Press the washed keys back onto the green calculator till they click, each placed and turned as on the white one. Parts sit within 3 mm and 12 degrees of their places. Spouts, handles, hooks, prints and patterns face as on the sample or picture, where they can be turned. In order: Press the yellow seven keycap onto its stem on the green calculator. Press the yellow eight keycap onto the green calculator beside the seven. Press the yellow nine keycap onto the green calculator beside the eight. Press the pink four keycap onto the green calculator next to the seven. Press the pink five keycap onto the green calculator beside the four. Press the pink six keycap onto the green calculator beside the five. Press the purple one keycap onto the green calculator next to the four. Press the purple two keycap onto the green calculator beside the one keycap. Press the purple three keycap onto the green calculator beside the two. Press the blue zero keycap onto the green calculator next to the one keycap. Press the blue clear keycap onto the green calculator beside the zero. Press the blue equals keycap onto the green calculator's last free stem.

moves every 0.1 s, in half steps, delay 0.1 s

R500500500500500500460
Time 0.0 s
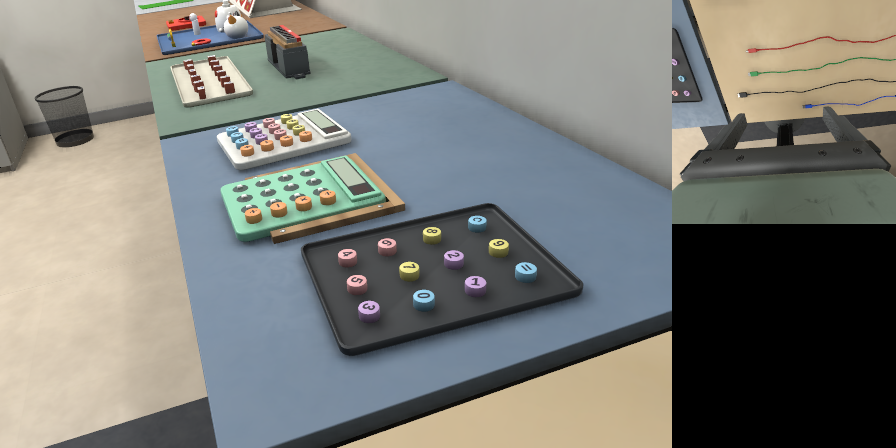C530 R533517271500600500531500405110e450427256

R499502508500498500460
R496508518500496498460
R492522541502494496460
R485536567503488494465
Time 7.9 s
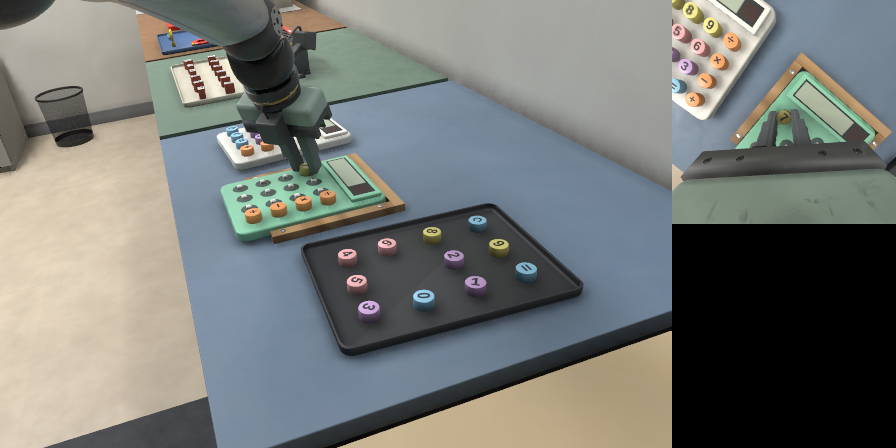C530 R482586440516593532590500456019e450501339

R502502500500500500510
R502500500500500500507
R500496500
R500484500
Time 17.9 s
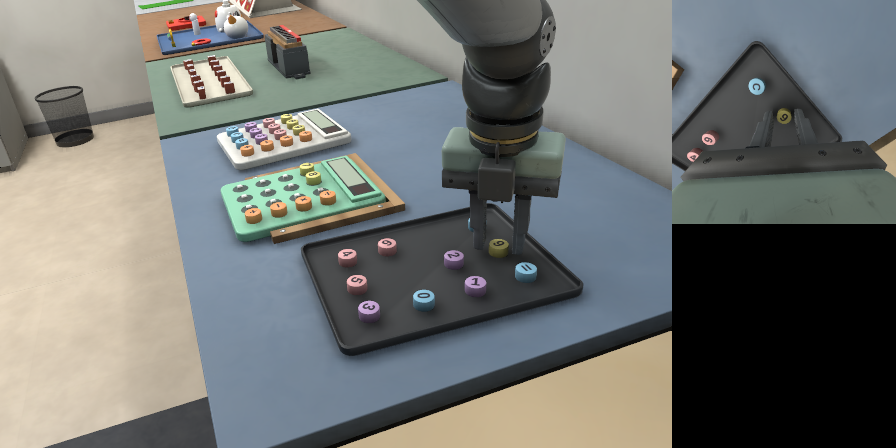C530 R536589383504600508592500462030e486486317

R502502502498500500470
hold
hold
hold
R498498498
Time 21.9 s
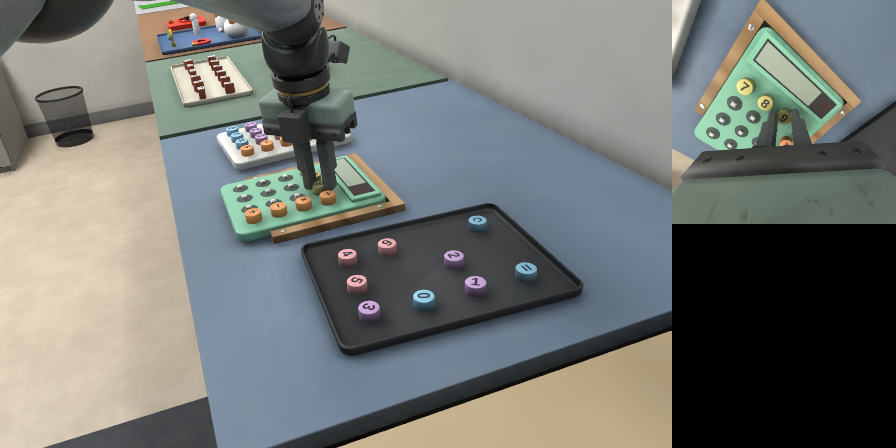C530 R487586424504600507590500456019e458503337

R500502500500500500510
R500500500500500500507
R500498500
R500484500
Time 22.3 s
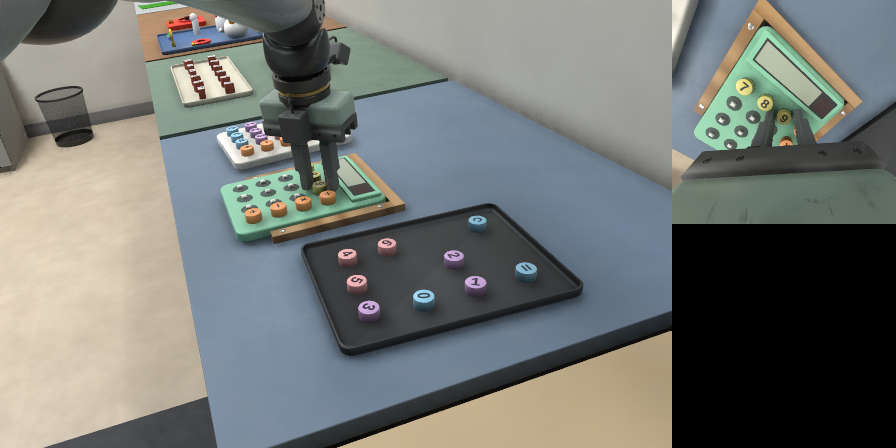C530 R487587424503600507590500456026e458503337

R500472498
R504464480502498498500
R510462459506494499504
R517472433508488497500
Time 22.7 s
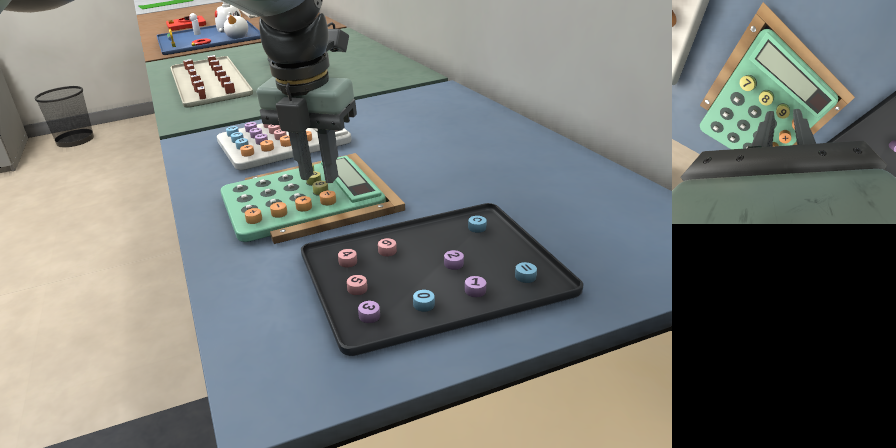C530 R487582422504600508590500457026e458495335

R519486413511486495500
R518498401510484497500
R518510397510482497500
R520524405510484497500
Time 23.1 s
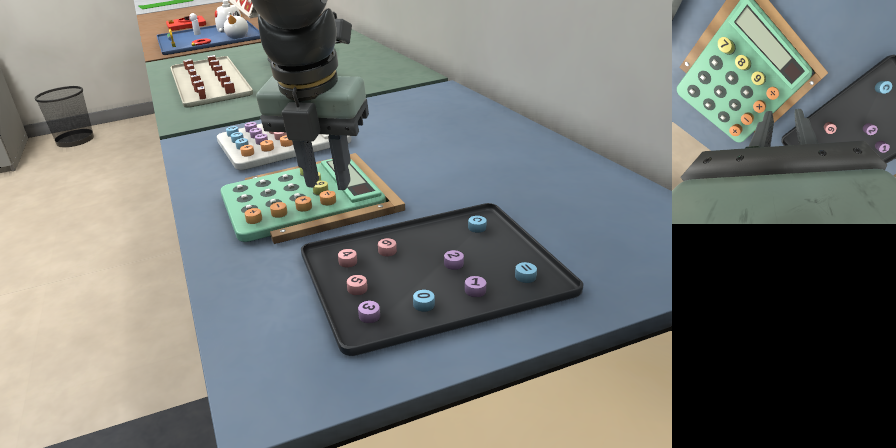C530 R491577404506598517594500466030e461471323

R516532417508486497500
R510530441506490499500
R505520468
R503510488500498500500
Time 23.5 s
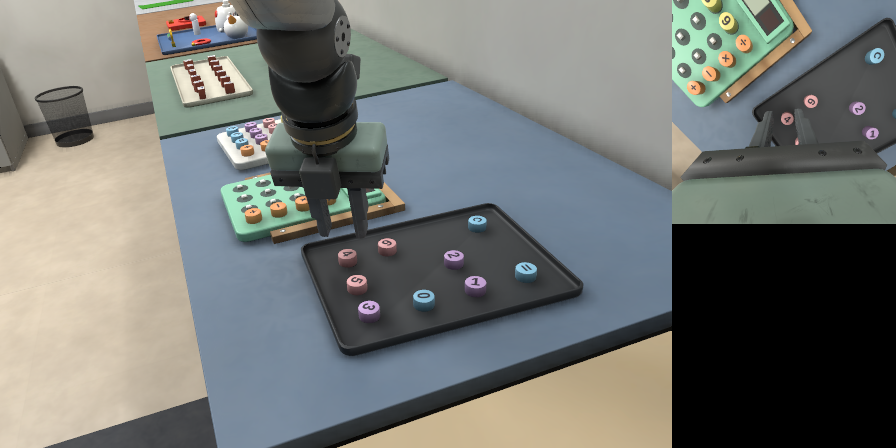C530 R495583386506597525597500477030e467462313

hold
hold
hold
R500516498500502500500
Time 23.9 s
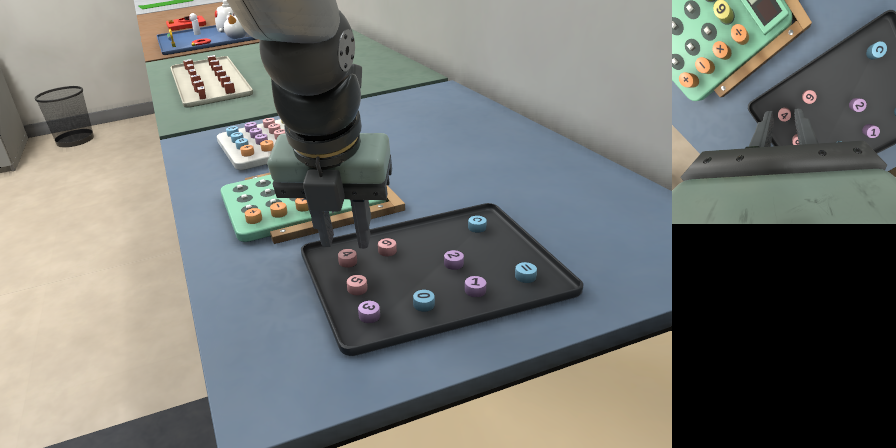C530 R495584385506597525597500478030e468462313

R500532498
R500528498
R500512500
hold
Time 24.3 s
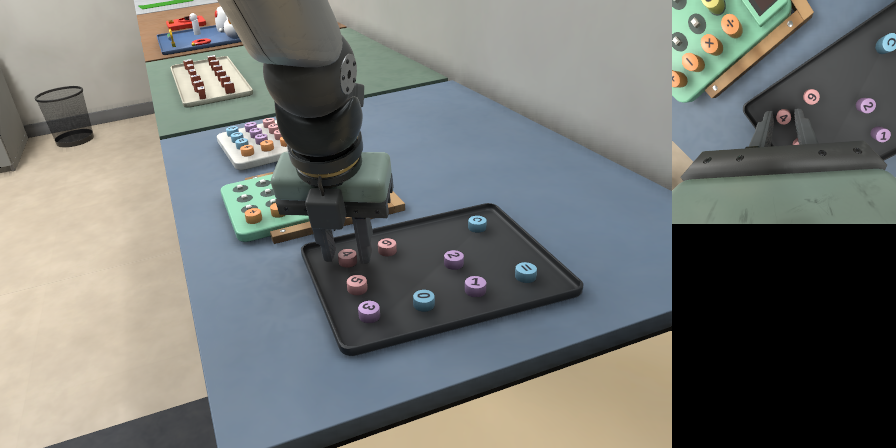C530 R495589385506597525597500477030e469465315

R500502500
R500502500500500500470
hold
hold
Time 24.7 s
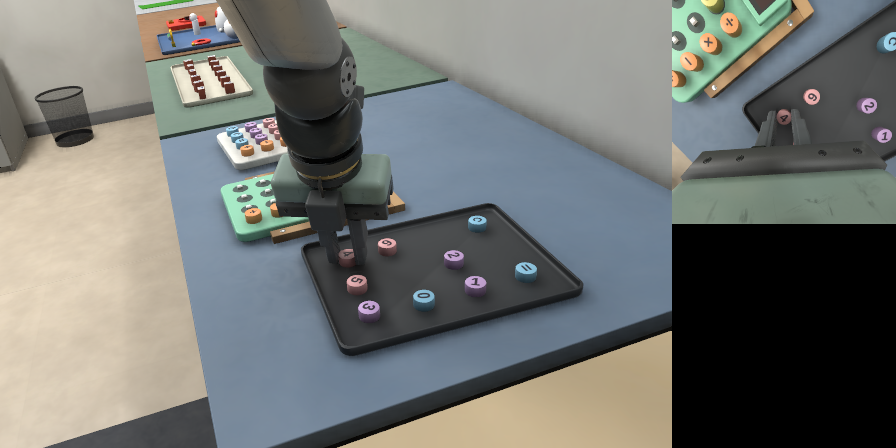C530 R495590385506597525597500477020e469465315

hold
R500496500
R500480500
R498462502
R492450517500502500500
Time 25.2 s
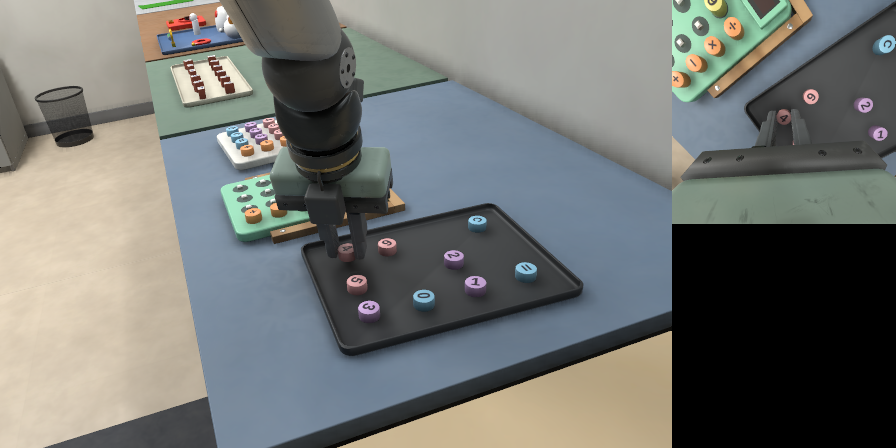C530 R495588385506597525597500477020e468464314

R484450537500504500500e465484505
R476464560500508500500
R468482579500510500500
R467494587500512500500
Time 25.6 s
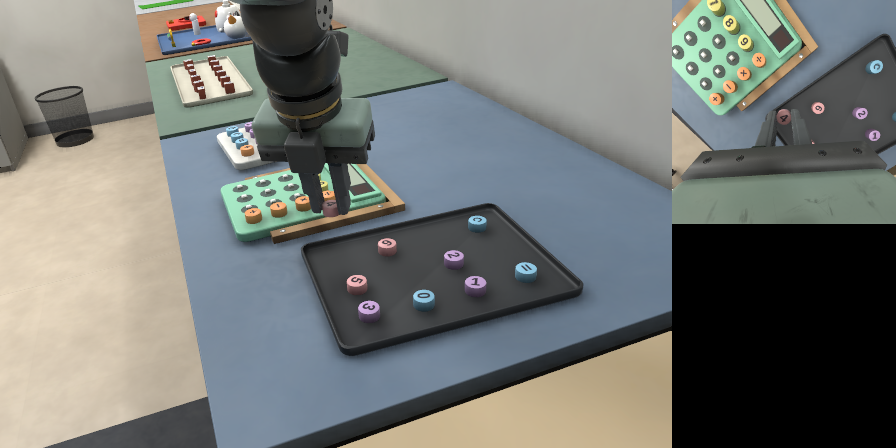C530 R492578392506597525596500473020e462461315

R465498587502512498500
R465502587502512498500
R465506587500510500500
R465510587500510500500
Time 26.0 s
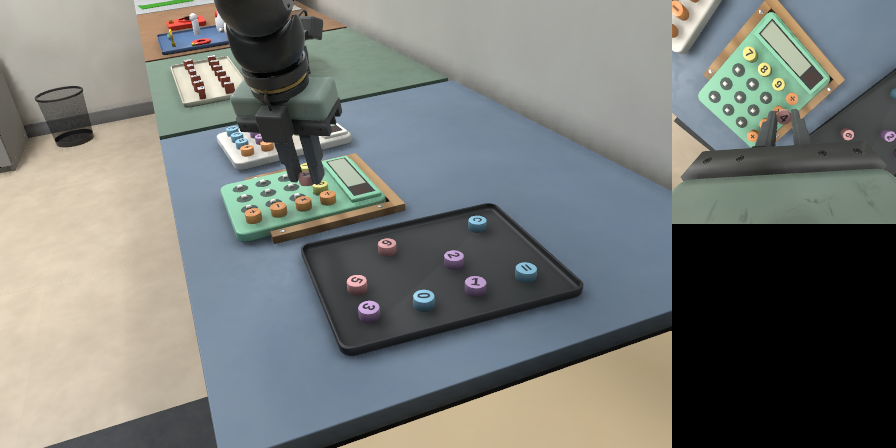C530 R483577414509597524593500464020e454471326

R465514585502512500500
R468516577502510500500
R475516566500508500500
R484510543
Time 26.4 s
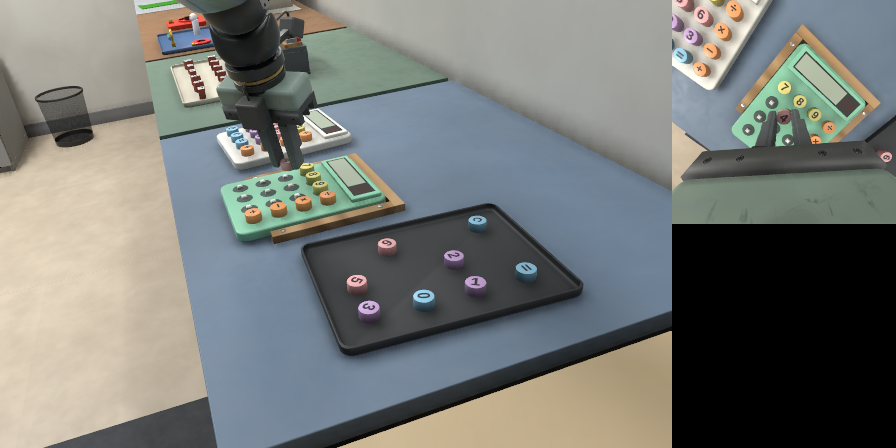C530 R476580432511597523590500457020e448489336

R490504521502502500500
R499498508
hold
hold
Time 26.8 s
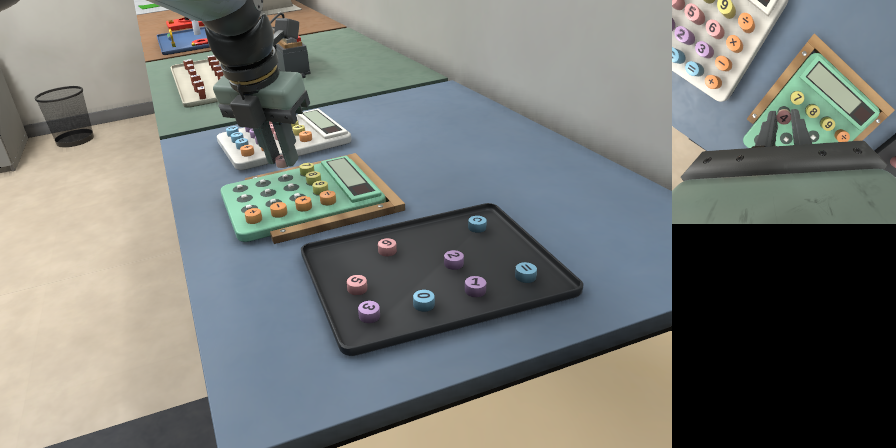C530 R474581436511597523589500455020e447499339

R500500500
hold
R498510502500500498500
R498518502
R498520502
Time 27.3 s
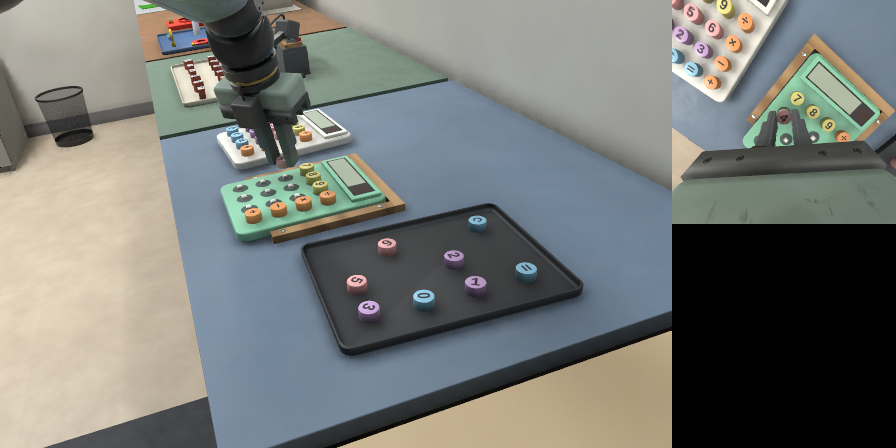C530 R474582437512597523589500455020e447499339

R500516500
R500516498498500500500
R500518496
R500526496498500502500
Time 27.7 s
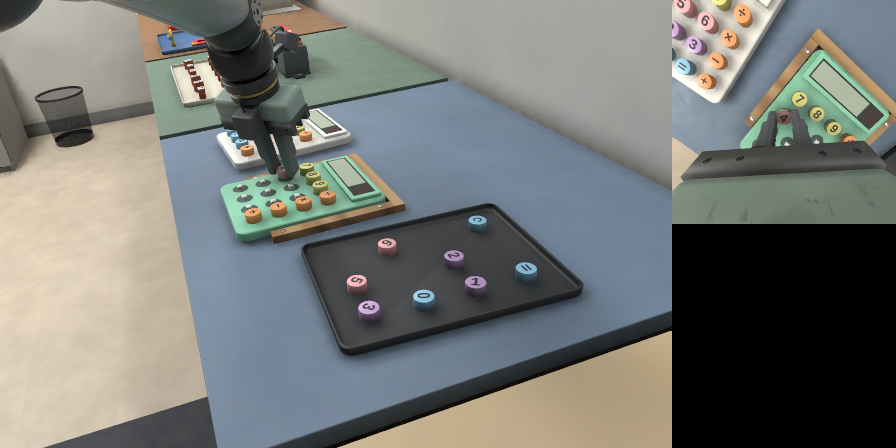C530 R474586437512597523589500455020e447502339

R498528496
R498528496496500502500
hold
hold
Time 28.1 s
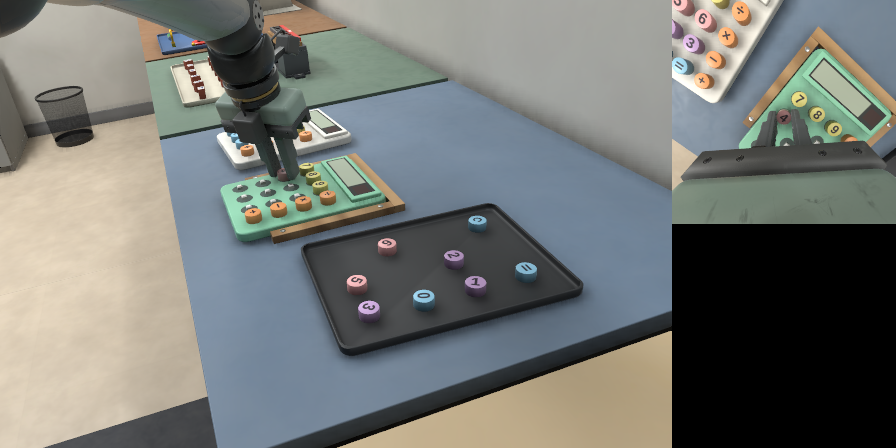C530 R474587437512597523589500455020e447502340

R500518498498500500500
R500508500500500500500
R500504502
R500502502500500500510
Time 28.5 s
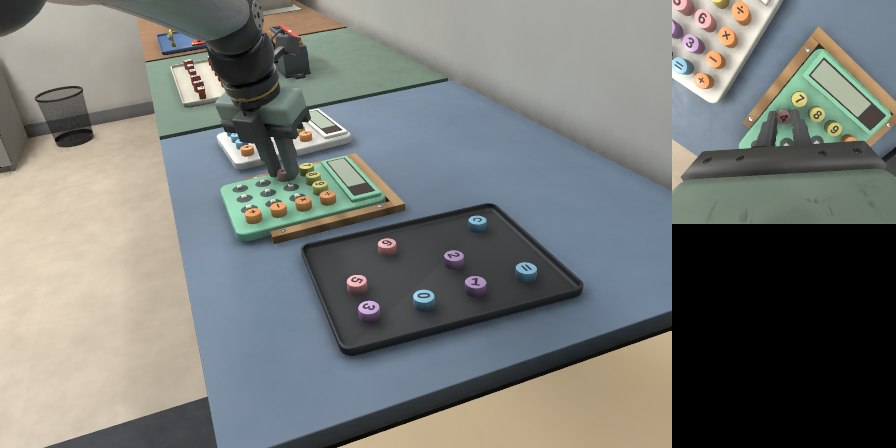C530 R474587437512597523589500455020e447502339

R500500502500500500506
hold
hold
R500496500
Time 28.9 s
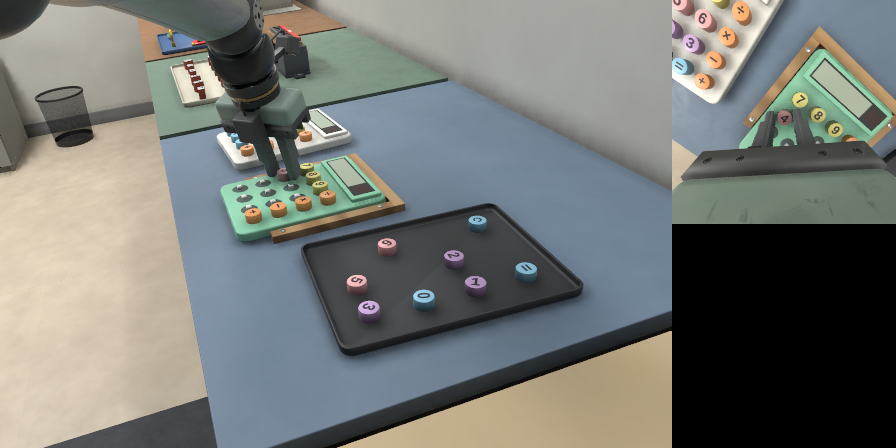C530 R474587437512597523589500455026e447502339

R500486500
R500472496500502500500
R506464480500508500500
R514462461498516500504
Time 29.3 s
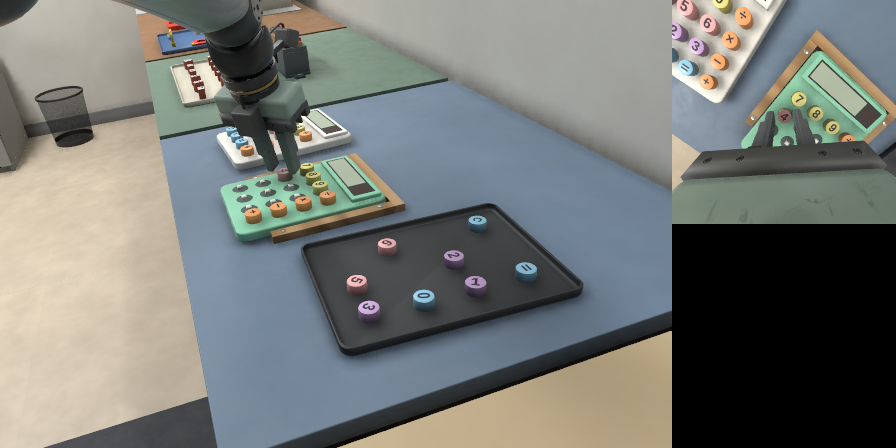C530 R474583437512597523589500454026e447500339

R524472436496524502500
R530486419496532504500
R533496409498536504500
R531498409498536502500
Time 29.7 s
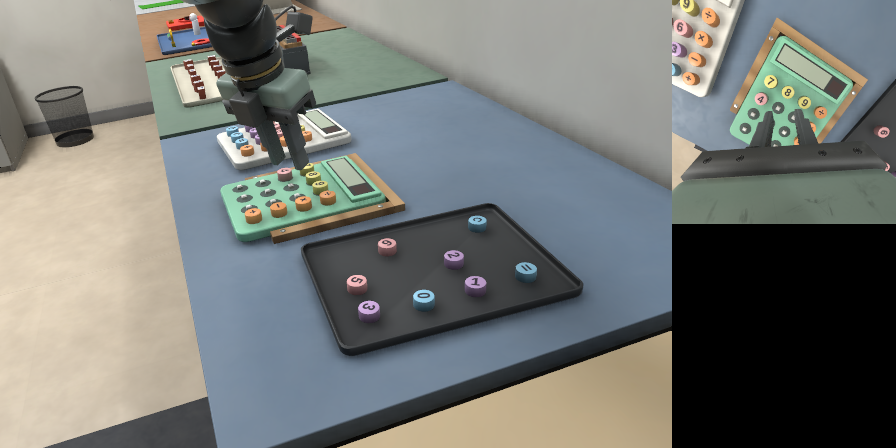C530 R479578423515597519579500439030e446483334

R533500409496536502500
R533502409496536504500
R533502407496536504500
R533506409498536504500
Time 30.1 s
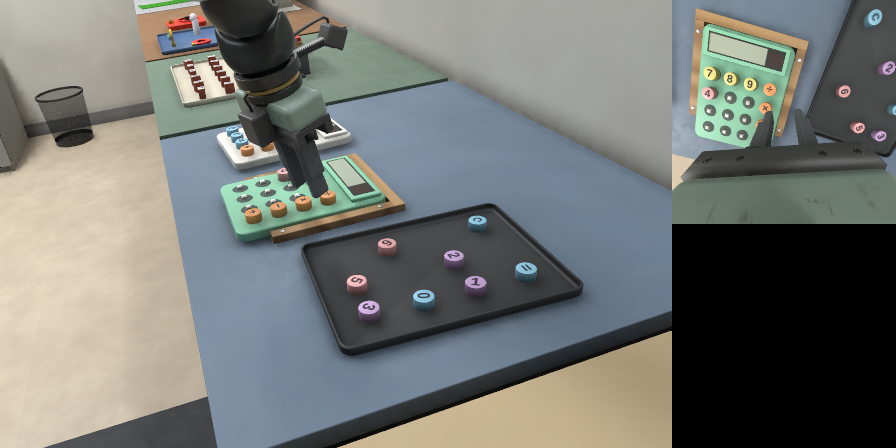C530 R486577403517598513559500420030e445470327

R533514411498536504500
R533522411498534504500e503482486
R528526418498530504500
R525524432498526504500
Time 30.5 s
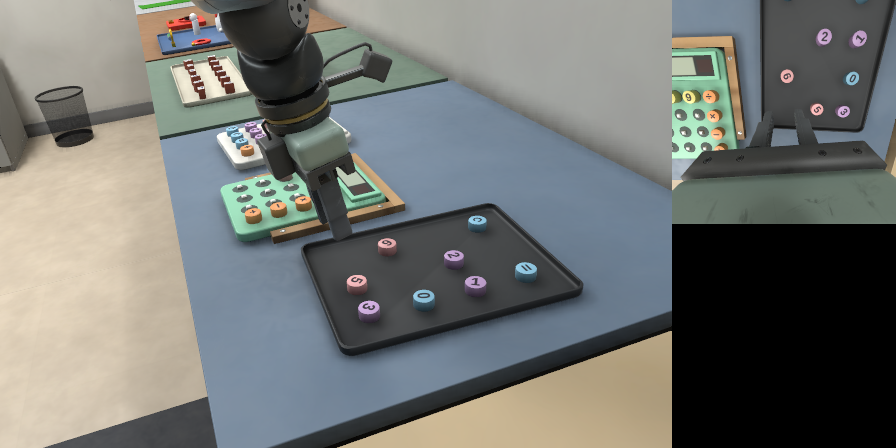C530 R493580383517598507535500406030e446463322

R517518455498518502500
R508510477500510500500
hold
hold
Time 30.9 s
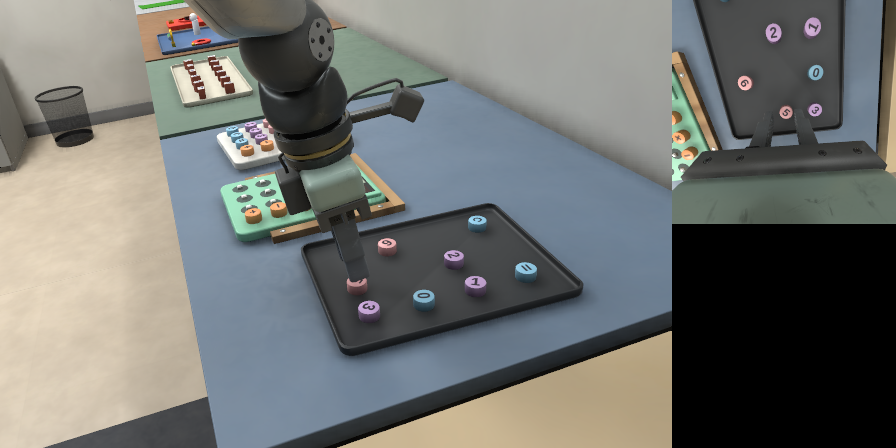C530 R497584372516599504521500402030e448462321

hold
hold
R500516500498500502500
R500532498
